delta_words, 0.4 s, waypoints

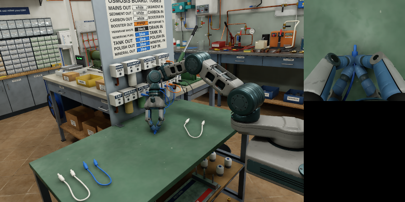R -25 516 1022, -5 90 -43, -66 30 69, 6, tips 0 -12 159, 14 0 158, 0 13 157, -13 0 157. Base. Camera 538, -3 34 94, 100 8 0

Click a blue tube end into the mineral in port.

R right 1 up 3 near 1 tipright 1 close 6t500508496i489500495m500492496r509500496 B500500500
